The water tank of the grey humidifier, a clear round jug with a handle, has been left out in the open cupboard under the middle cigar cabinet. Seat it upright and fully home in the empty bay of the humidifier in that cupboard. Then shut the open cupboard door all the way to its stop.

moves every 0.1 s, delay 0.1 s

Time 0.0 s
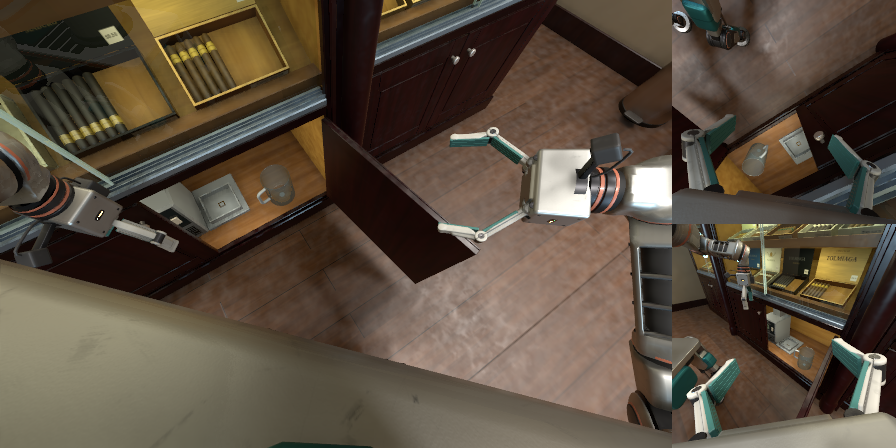C568 R547592304410533527521477595144e620606211 L396626292500600500403500524144e336552232

hold
R500505500499500500500e511495498 L500504499499500500500
R500515499e527491496 L499513497498500500500e499498505
R500526498498500500500e538490495 L498525494496500501500e498498508
R500530499e538494497 L496536487494500502500e499503510
R500524500e533497501 L496537484492500502500e501511508
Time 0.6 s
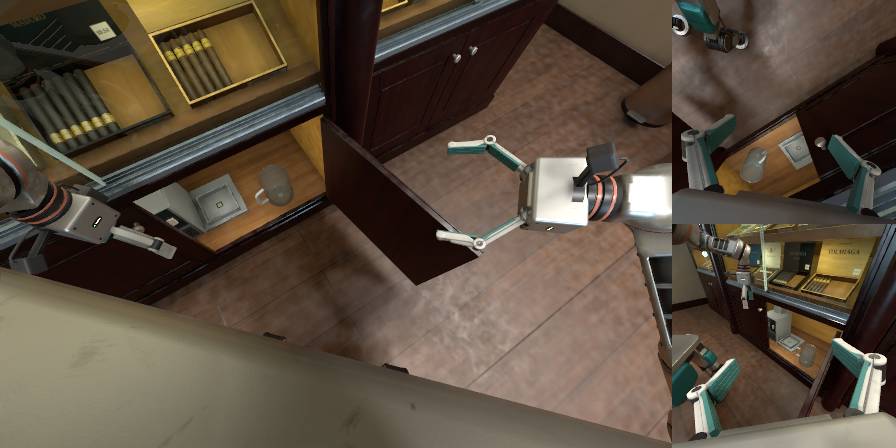C568 R547594303410534526520479596144e627599210 L395628289500600496403500523144e336547233

R500513501502500501500e527496503 L496530485493500501500e501513504
R501503502e520492503 L498516491
R501498501502500500500e512492502
hold
R500501500
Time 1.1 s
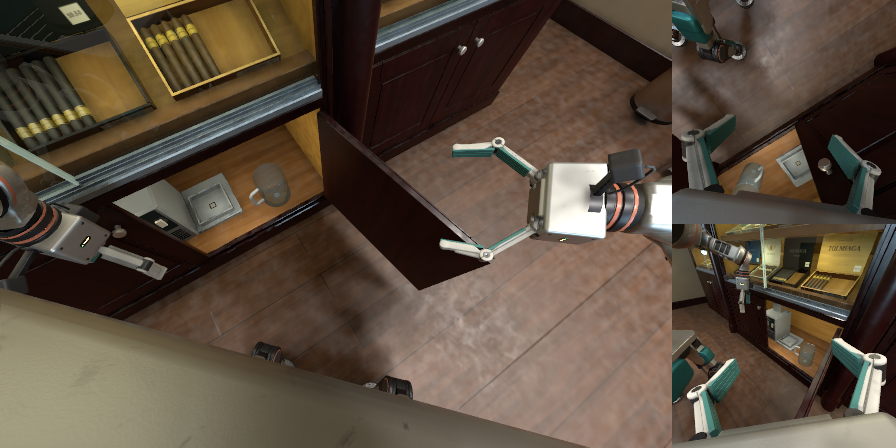C568 R545588295409533526519477595144e637587203 L392627275498599489403501522144e335542224

hold
hold
L494504496499504501500
L488509492497508501500
L480515487495514502500
L475519484494517502500
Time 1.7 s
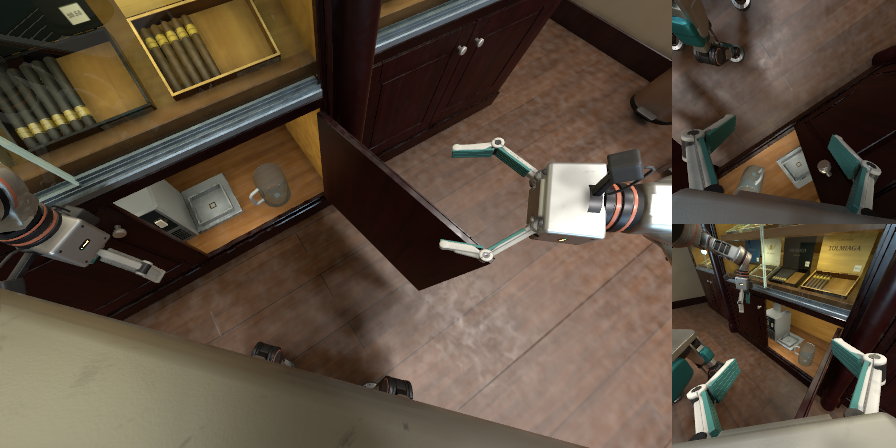C568 R545588295409533526519477595144e637587203 L391628274497599488404500526144e335542223

L473521482494520502500
L472522481494521503500
L473522482495522504500
L474522483495522504500
L477521485496522504500
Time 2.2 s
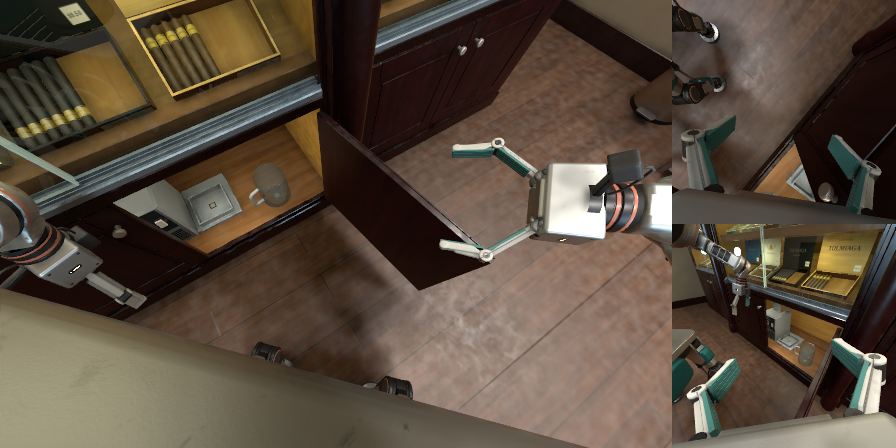C568 R545588295409533526519477595144e638587203 L379637266489598481415501553144e336542219

L478521486496522505500
L481520488497522505500
L482520489498522505500
L484519491498522505500
L486519493499522505500
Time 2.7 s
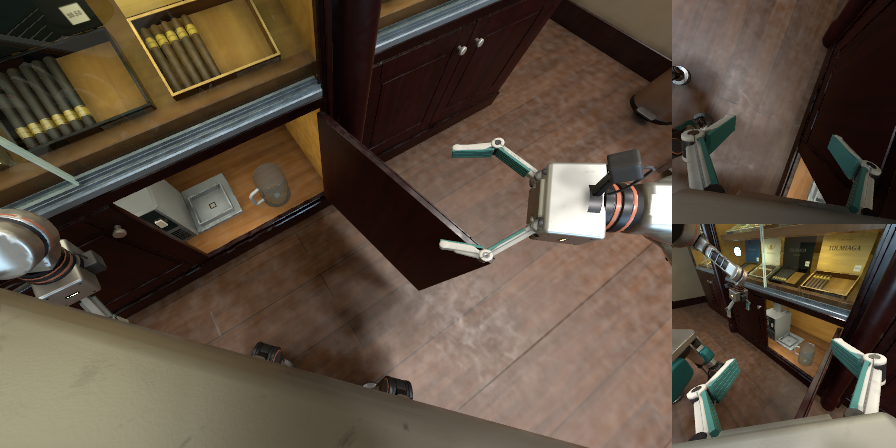C568 R545588295409533526519477595144e638587203 L370647260477595482437500578144e336542218

L489519495499523504500
L492519496500523504500
L494518498501523504500
L496517500501522503500
L499516502502522503500
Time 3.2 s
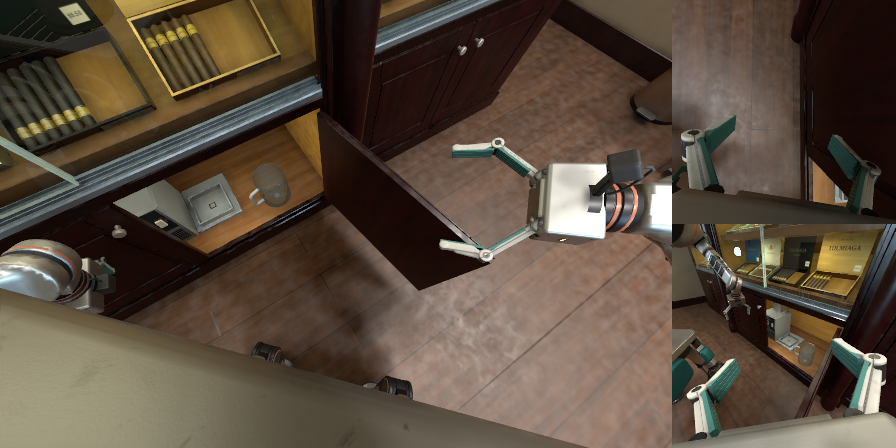C568 R545588295409533526519477595144e638587203 L365655258465593491468497595144e336543223

L502516504502522502500
L505516507502523502500
L508516509502523502500
L511515512503523501500
L514514514503522501500
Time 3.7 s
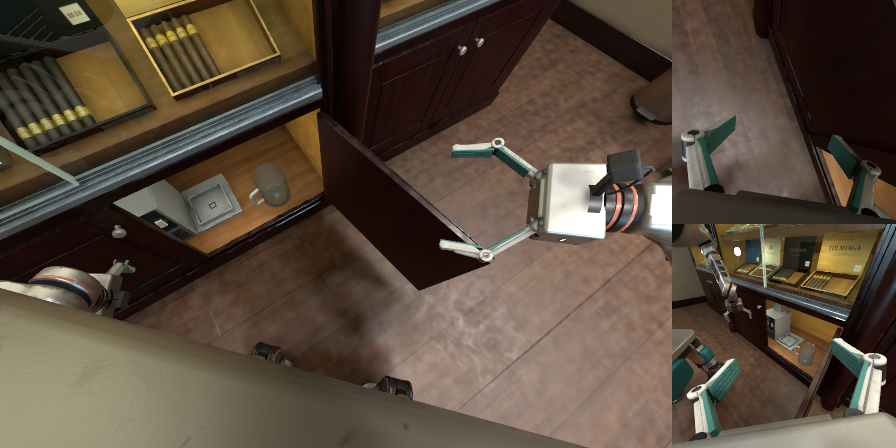C568 R545588295409533526519477595144e638587203 L366663260460592507505494600144e336546232

L517514517503522500500
L520513519502523500500
L524513523502523500500
L527512526503523500500
L530512529503523499500
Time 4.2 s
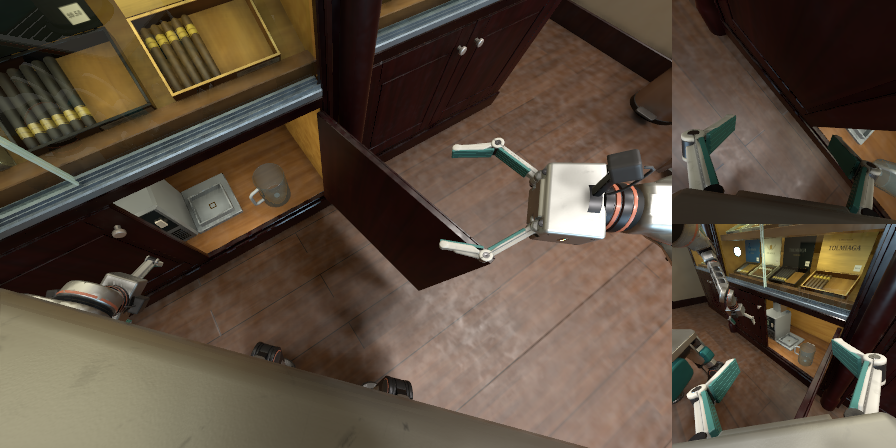C568 R545588295409533526519477595144e638587203 L373668267464591522535491593144e338554229

L533511532503523499500
L536510536503523499500
L539511539503522500500
L541510543504522500500
L544510546504522501500
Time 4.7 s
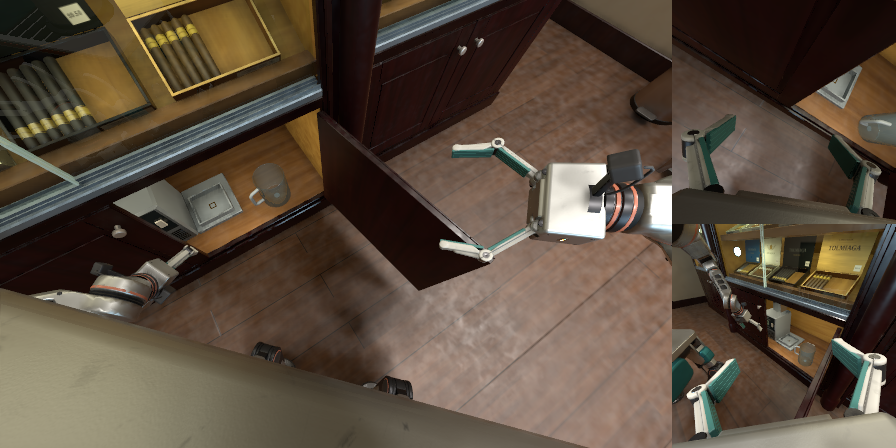C568 R545588295409533526519477595144e638587203 L388673282474590536565488575144e342567228

L545509549505522501500
L545508550505521502500
L544508551506520502500
L543508552507519503500
L541508553508518503500
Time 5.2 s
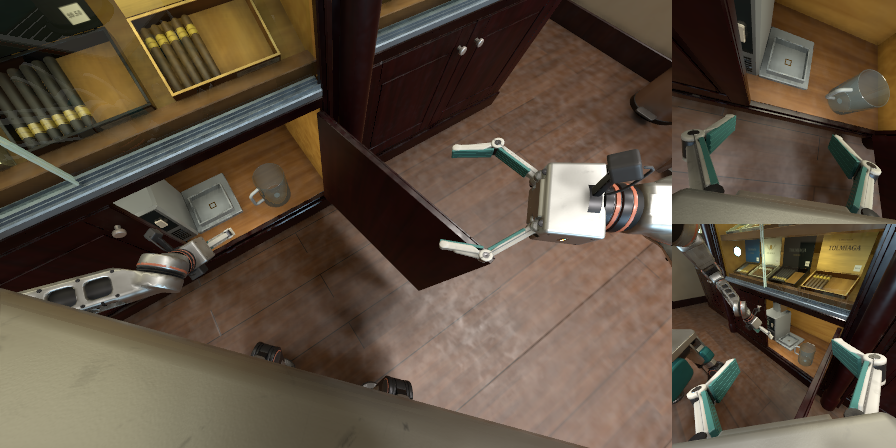C568 R545588295409533526519477595144e638587203 L407677303485586549586486550144e352583233

L540508554509517504500
L539508555510516505500
L538508555511515506500
L536508555512514507500
L533509555513513507500
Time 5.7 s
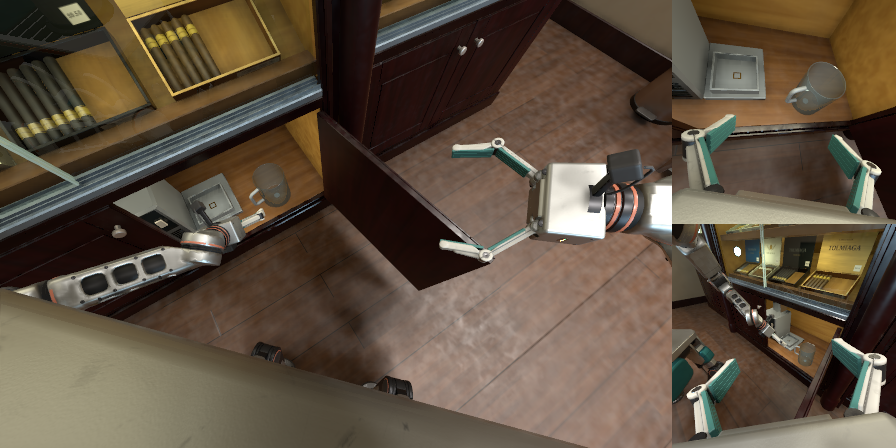C568 R545588295409533526519477595144e638587203 L425681327493578562596489525144e365596243

L529509551514511508500
L524508545513509508500
L518507536511507507500
L513506528509505505500
L507504516506503503500
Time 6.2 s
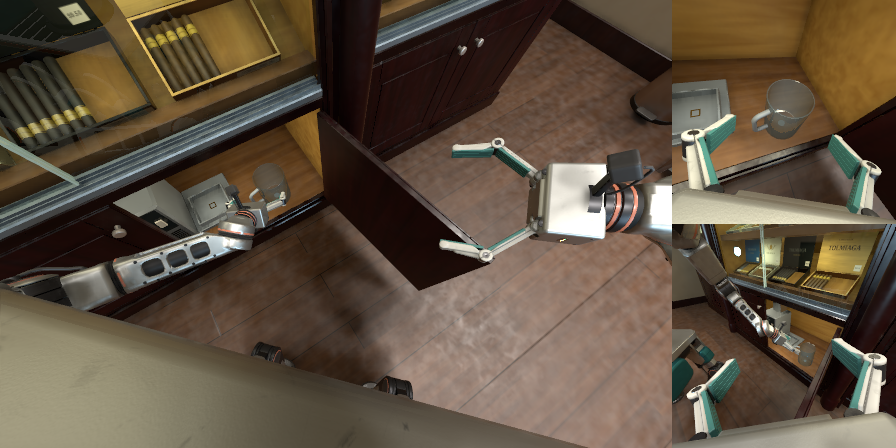C568 R545588295409533526519477595144e638587203 L437685348496564577600498507144e379605253

L503502507
hold
hold
hold
hold
hold
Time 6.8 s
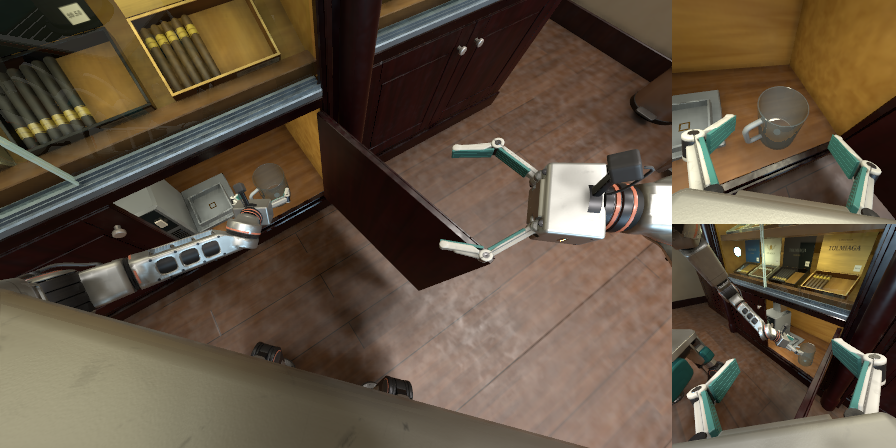C568 R545588295409533526519477595144e637587203 L439686352496560580600500505144e383606255

L499500500
hold
L499500500
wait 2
L499507509
L498514520501499500500
L497522531502498500500
L497525536502497500500
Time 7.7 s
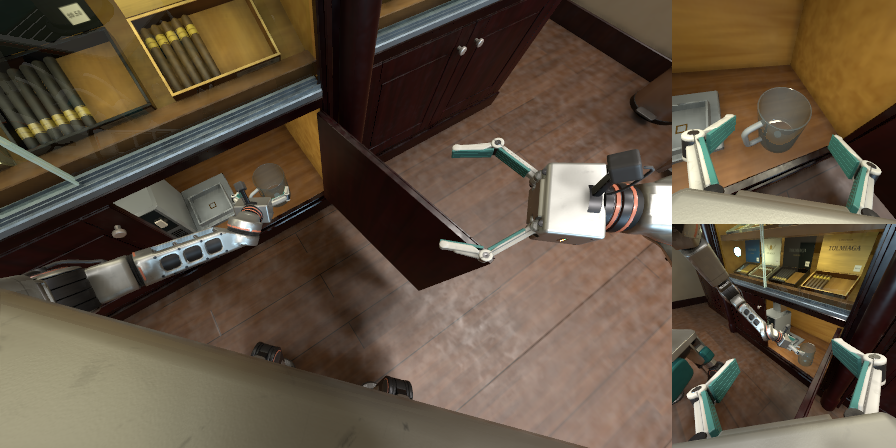C568 R545588295409533526519477595144e637587203 L438689357495559580600500505144e384607256

L496526536
L497524534
L497521529
L498518526
L498516522
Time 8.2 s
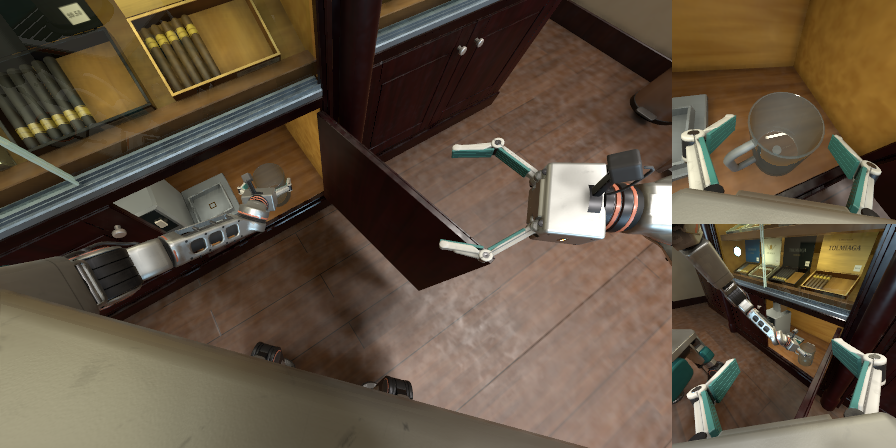C568 R545588295409533526519477595144e638587203 L437699371494558581600500508144e398609266

L499513518
L499508511
L500504505
hold
hold
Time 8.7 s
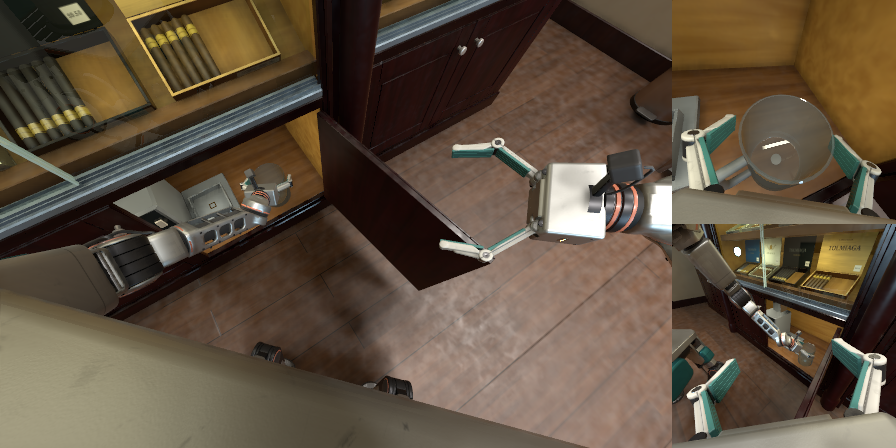C568 R545588295409533526519477595144e638587203 L436703377494558581600500508144e406609271

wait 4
L501500500
hold
hold
L500500501500500500460
L500500500500500500460
L500500500500500500460
L500500500500500500460
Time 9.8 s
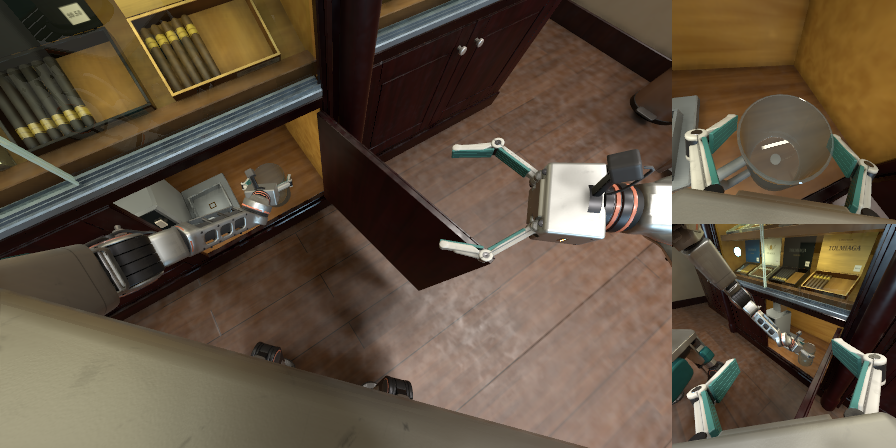C568 R545588295409533526519477595144e637587203 L436703377494558581600500508131e407609272

hold
hold
L500494500
L500484500
L497470500501499500500e472493496
L491459498501497500500
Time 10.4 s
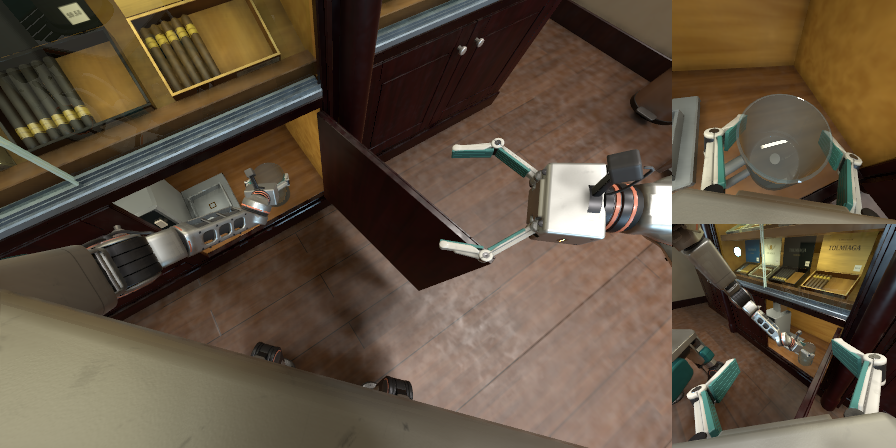C568 R545588295409533526519477595144e637587203 L437701377494558581600500508118e405608271

L478459495500493500500
L463468492500489500500
L449481489500485500500
L442492488501483500500
L440498487501482501500
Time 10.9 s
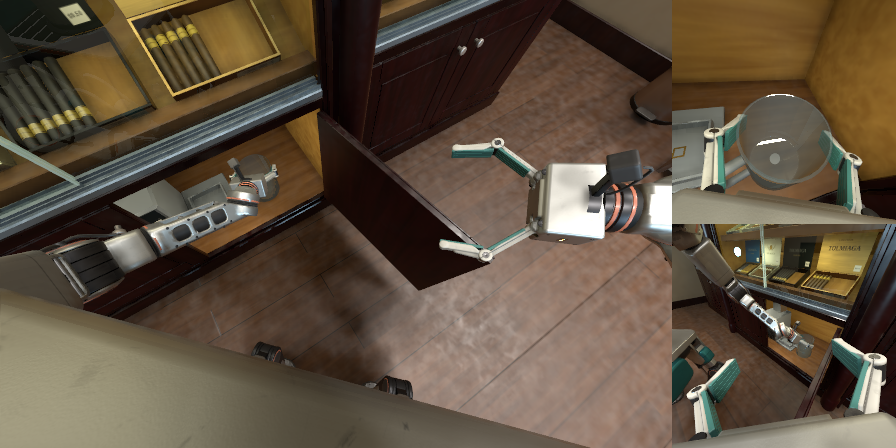C568 R545588295409533526519477595144e637587203 L426687375484558580598500519118e390605267

L439501487500482501500
L439501486500482501500
L439500487500482500500
L441501486500482500500
L442500487500482500500
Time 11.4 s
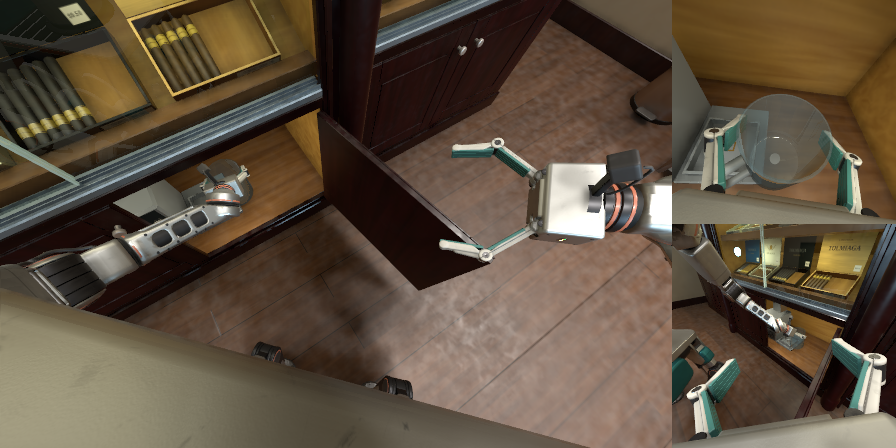C568 R545588295409533526519477595144e637587203 L399687369464558573590500544118e384605260

L446500487500484501500
L451500489500485501500
L459501490500488501500
L467501492500490500500
L477500494500493500500
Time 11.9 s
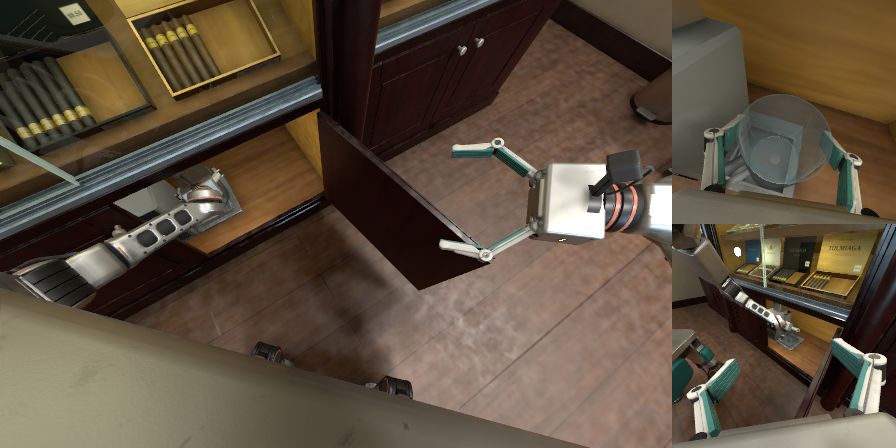C568 R545588295409533526519477595144e638587203 L375688364447558562576500565118e381605258

L487499497
hold
hold
hold
L501507499
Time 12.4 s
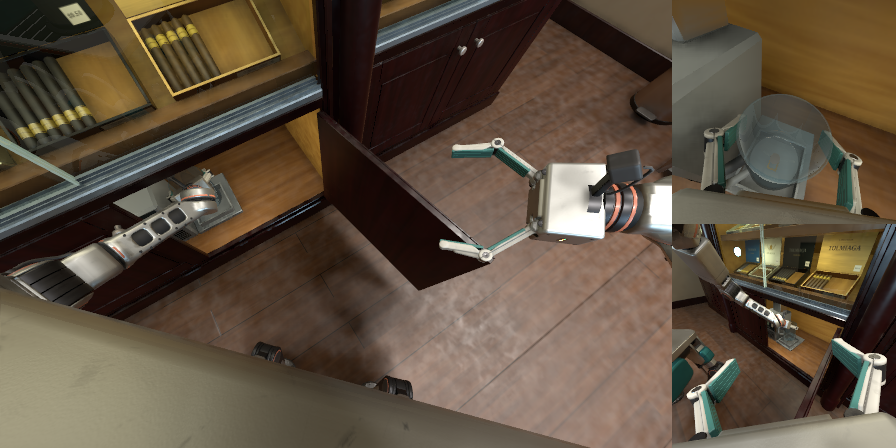C568 R545588295409533526519477595144e638587203 L370688362444558559573500569118e381604257

L501513499
L501519499
L500518500
L500517500
L501515500
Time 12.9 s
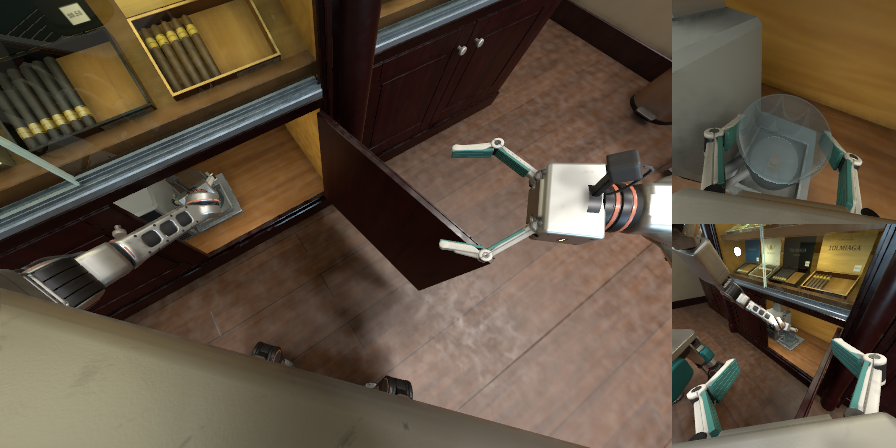C568 R545588295409533526519477595144e638587203 L371694362444558559573500569118e384606259

L501513500
L501511500
L500507499
hold
hold
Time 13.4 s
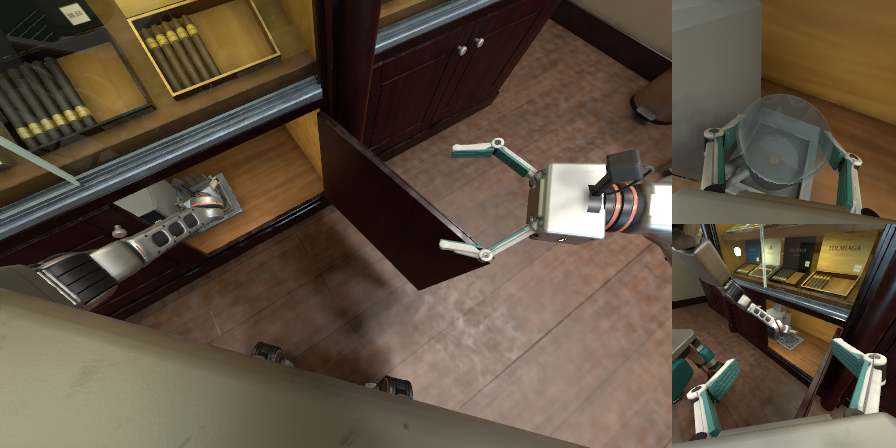C568 R545588295409533526519477595144e637587203 L371698362444558559573500569118e388607261

L500502499500500500522
hold
hold
L500499501
L501498500
L507494494
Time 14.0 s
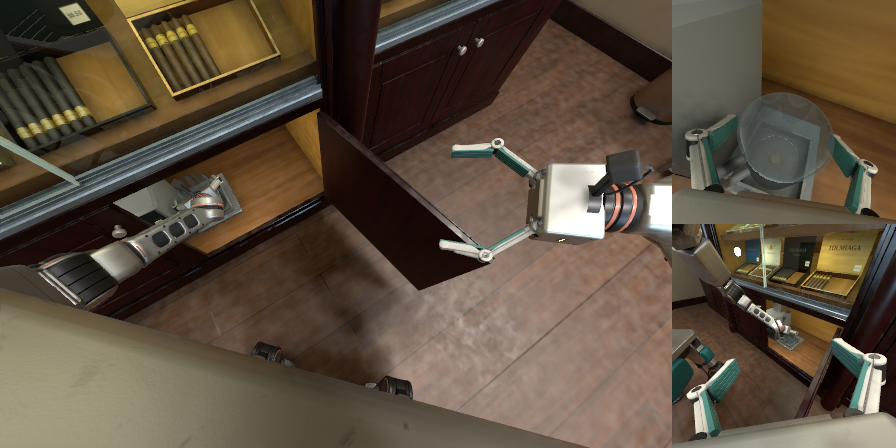C568 R545588295409533526519477595144e637587203 L371699362444558559573500569140e388607261

L513489485e489500486
L522483478
L527480474
L534479471500501500500
L538478471499503499500
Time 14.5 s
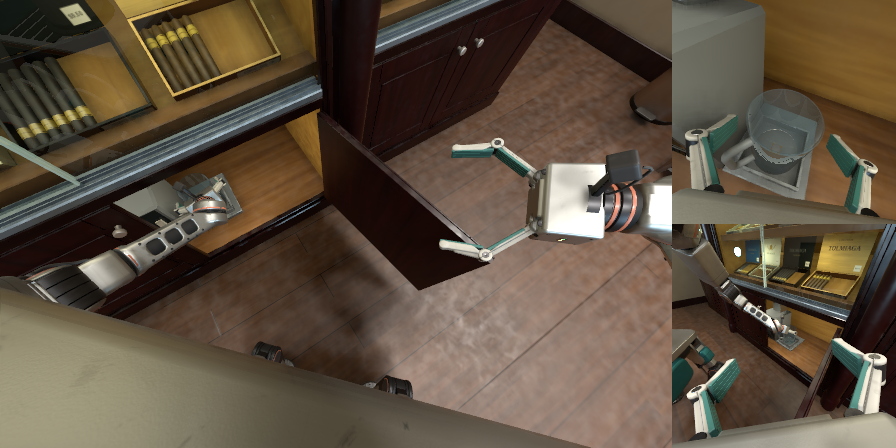C568 R545589295409533526519477595144e637587203 L379693355444558559573500568140e384608252

L545479473497506498500
L552480476496509498500
L558483480495512497500
L562486483494514496500
L563487487492516496500e498500499
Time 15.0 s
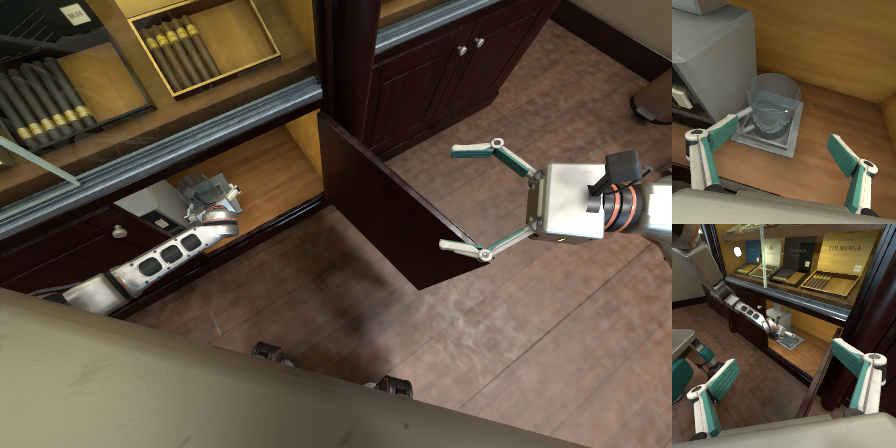C568 R545589295409533526519477595144e637587203 L397685344452562562579501561140e382609244

L564488489492517496500
L565488491492518496500
L565488492492519496500
L565487494491520496500
L565487495491520497500
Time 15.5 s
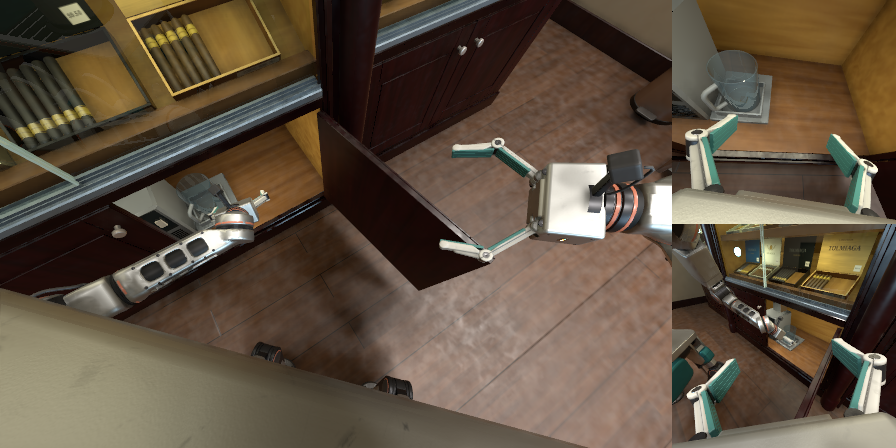C568 R545588295409533526519477595144e638587203 L425679339472572564592502539140e382609244

L564484497492520497500
L564482497493521496500
L562479500493521496500
L561475502494521496500
L558470504495522495500
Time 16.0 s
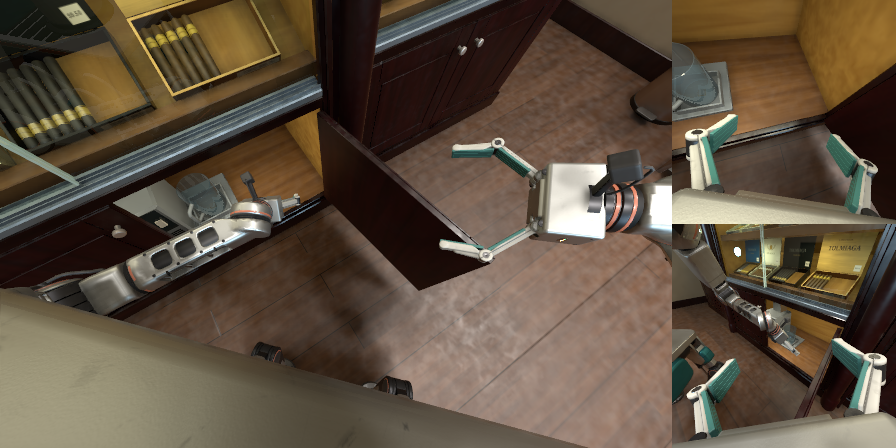C568 R545588295409533526519477595144e638587203 L453672338495580560600500509140e387609252

L555465505496522495500
L552460506497521494500
L550456506497520494500
L547453504497520494500
L544452502497520494500
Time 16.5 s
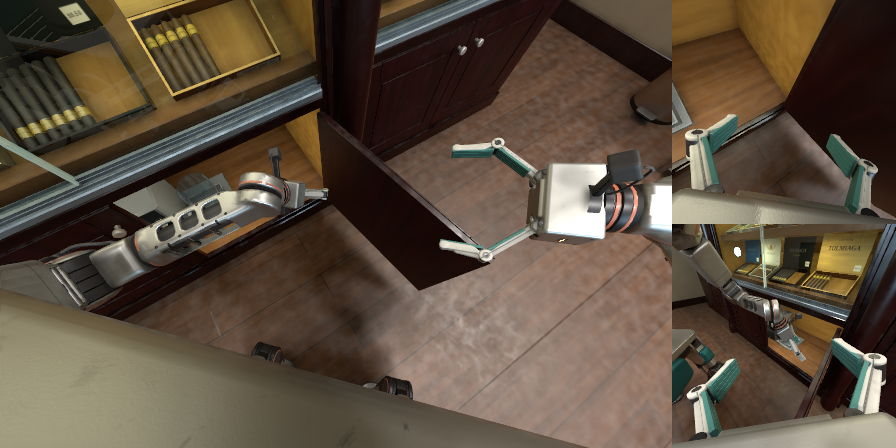C568 R545588295409533526519477595144e637587203 L477657340518583553597493478140e391607264

L541454499497518495500
L537457497497516497500
L533462495497514498500
L527469495497512499500
L517481496
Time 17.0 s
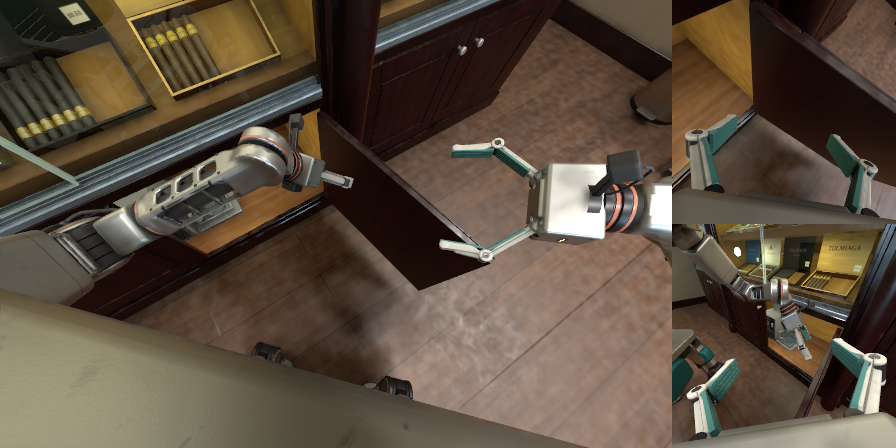C568 R545588295409533526519477595144e637587203 L494637340536583543587486453140e396602277

hold
hold
hold
hold
L509490497499504500460
L520478494499508501460
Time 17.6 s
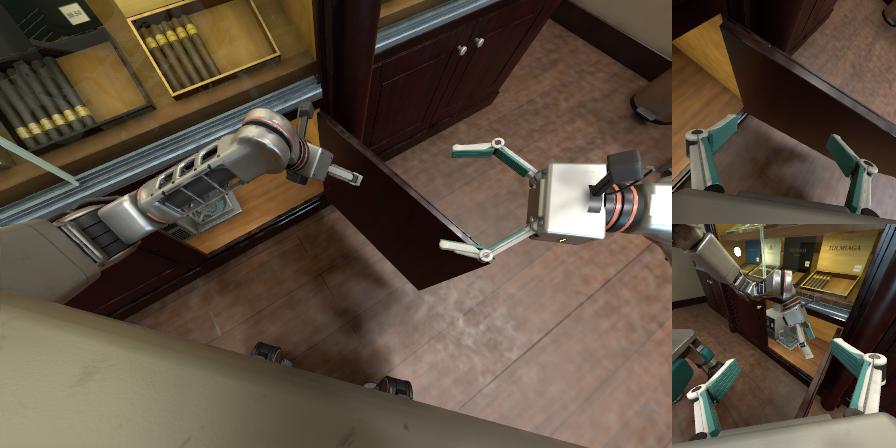C568 R545588295409533526519477595144e637587203 L499633338539584539584485448140e398600281

L532465490498513501460
L539460487497515502460
L545458487496516502460
L550460489497516503460
L555468496497516503460e554477529
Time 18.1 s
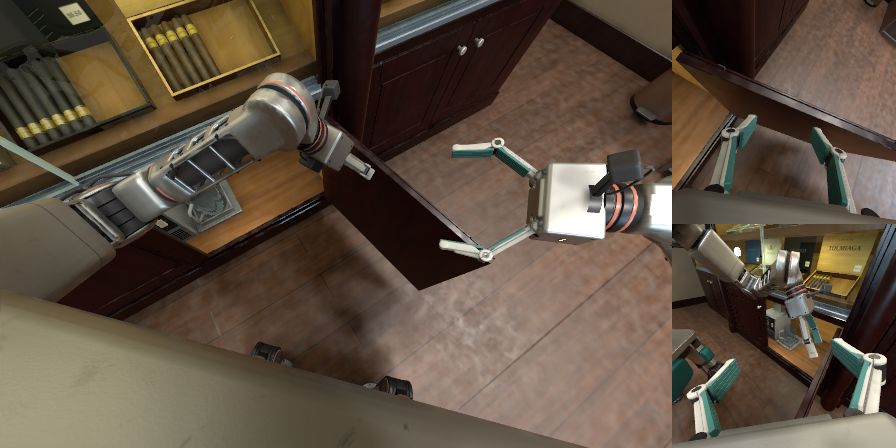C568 R545588295409533526519477595144e638587203 L512619334543585529574485435082e409595292

L557479505498514503460e558479523
L556497516498510502460e556485513
L550514522499506501500e549492505
L536530521500503500500e534502496
L520537514e517510490
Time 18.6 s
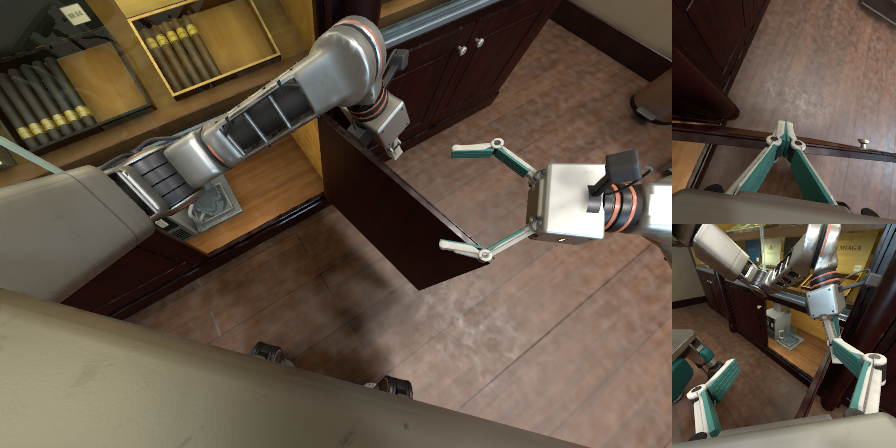C568 R545589295409533526519477595144e637587203 L537614339544588517561485422000e436586301

L501535502
L487526491
L478515482501499500500
L475507476501498502500
L472503472501496504500
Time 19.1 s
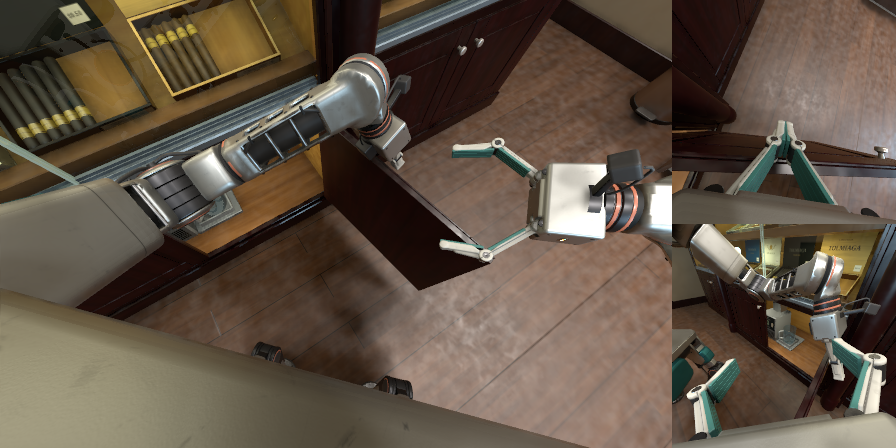C568 R545588295409533526519477595144e638587203 L537625338544588518561485422000e433591297

L467501470502495506500
L461501468502495506500
L457500470502494506500
L453501472502494505500e466507489
L451501475502494505500e464506488
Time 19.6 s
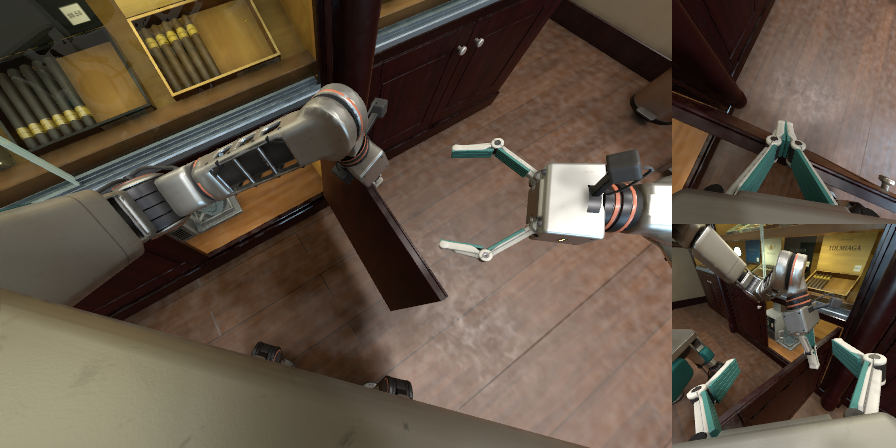C568 R545588295409533526519477595144e637587203 L522625325537590523567492426000e420595293

L450501480502494504500e462504487
L449500484503493504500
L448500489503493504500
L447501493503493504500
L447501498504493503500
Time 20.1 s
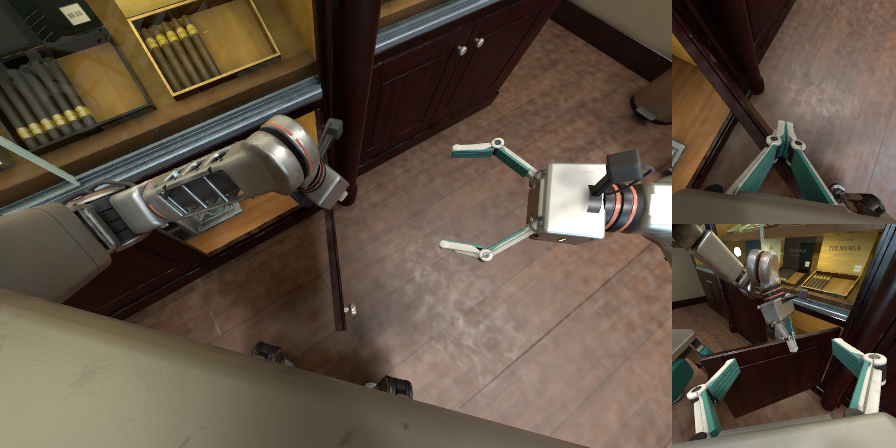C568 R545588295409533526519477595144e637587203 L501625316530591531574499432000e403597288

L447501501504493503500
L448500505505493503500e456490483
L449500509505493503500e458488482
L450500513506493503500
L451500516507493503500
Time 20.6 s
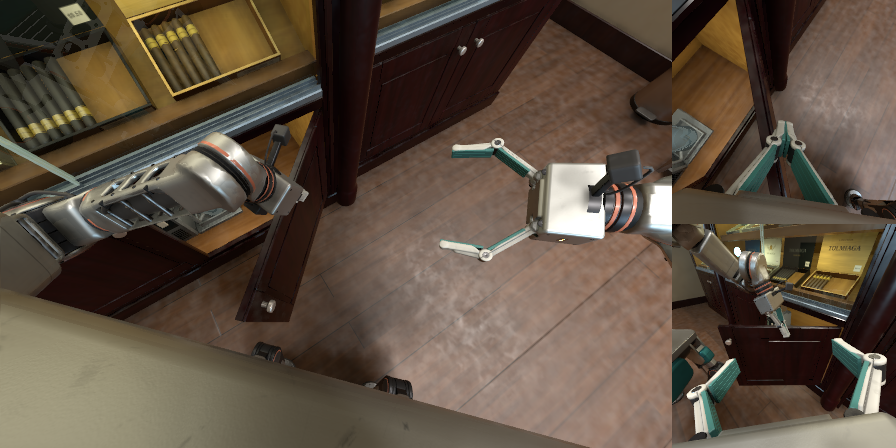C568 R545588295409533526519477595144e637587203 L478625317522589539580506441000e383593281

L452500520507492504500
L454501523508492504500
L458500526508491504500
L461501527508492505500
L467500527508492505500
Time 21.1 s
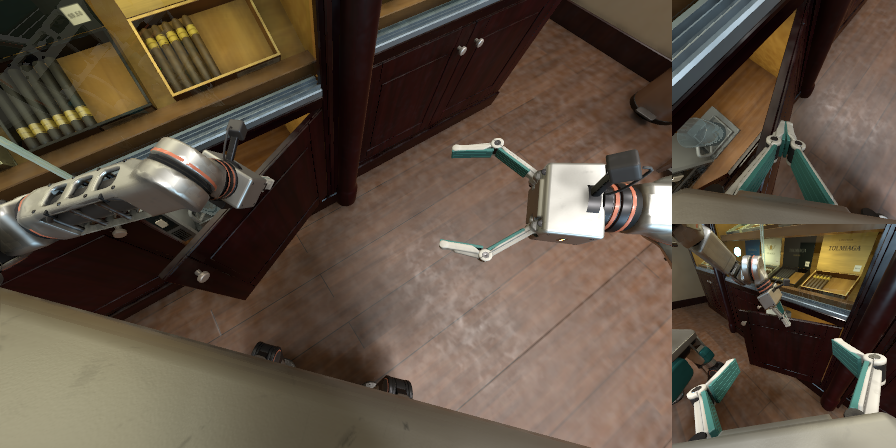C568 R545589295409533526519477595144e637587203 L457626325513585551586516451000e368585274

L472500525507493505500
L478500522506494504500
L482500520505495503500
L486501517505495503500
L488500516504496503500
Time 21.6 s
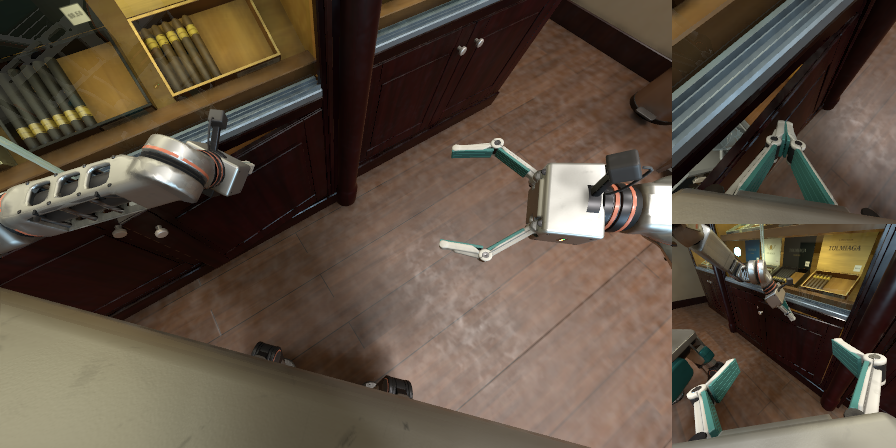C568 R545589295409533526519477595144e637587203 L446626336502580560589526462000e364582273

L491501513504496503500
L492500512503497502500
hold
L498500504501499501500
hold
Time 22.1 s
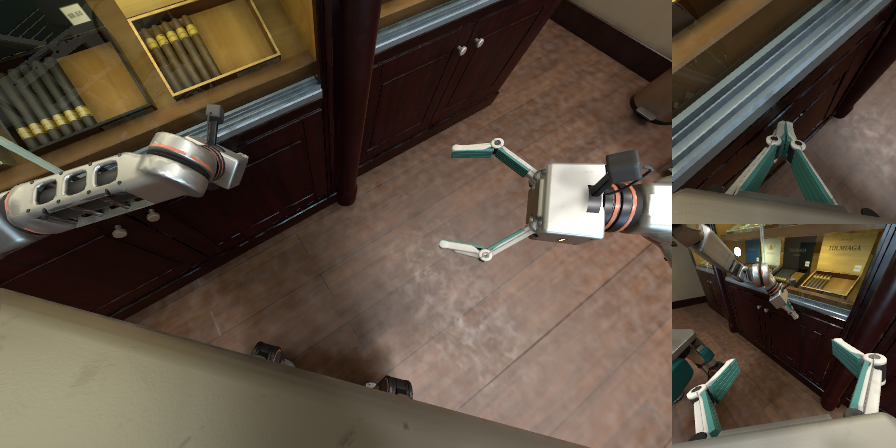C568 R545589295409533526519477595144e637587203 L441626342496577563590531468000e365582273

hold
hold
L515497486496504497540
L530495471492508495540
L540494460490511493540
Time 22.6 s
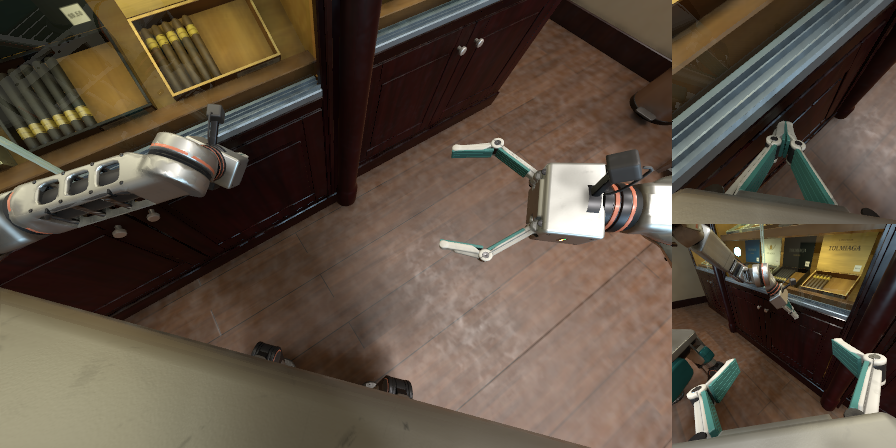C568 R545588295409533526519477595144e637587203 L442626341496578563590530468000e365582273

L539494461490510494540
L533495467491509494536
L527496474492507495500
L517498483495505497500
hold
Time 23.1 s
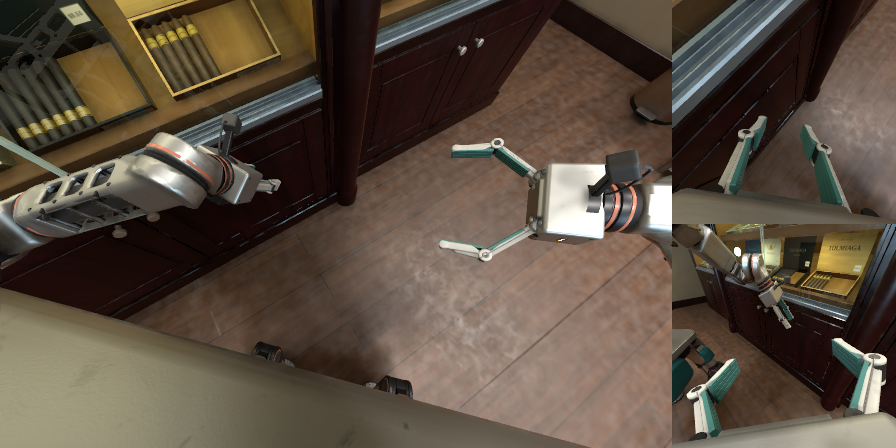C568 R545589295409533526519477595144e637587203 L458623326512585551586517452060e369585275

hold
hold
hold
hold
hold
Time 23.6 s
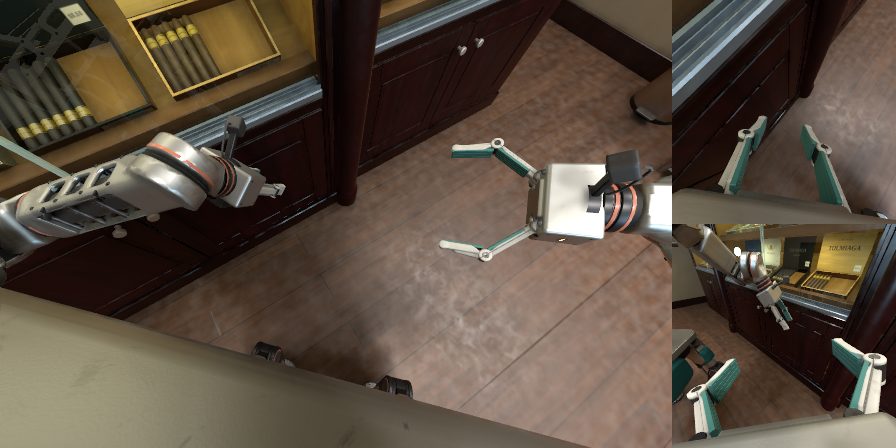C568 R545589295409533526519477595144e637587203 L460623324514586549585515450060e370586276

hold
hold
hold
hold
hold
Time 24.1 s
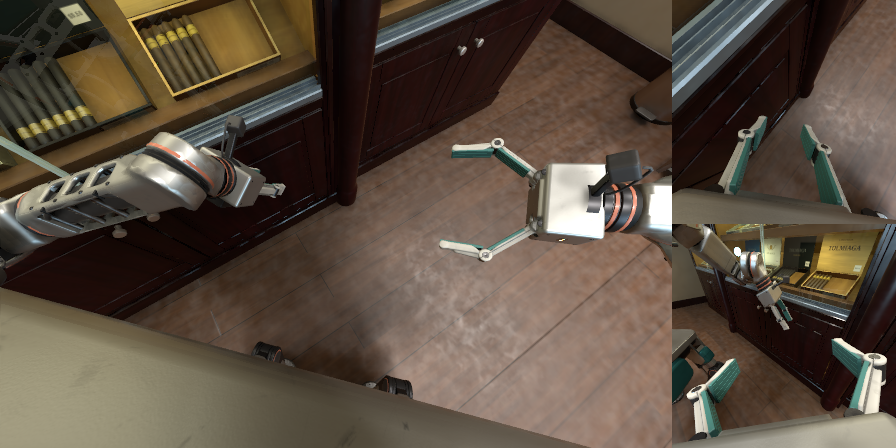C568 R545589295409533526519477595144e637587203 L460623324514586549585515450060e370586276

done
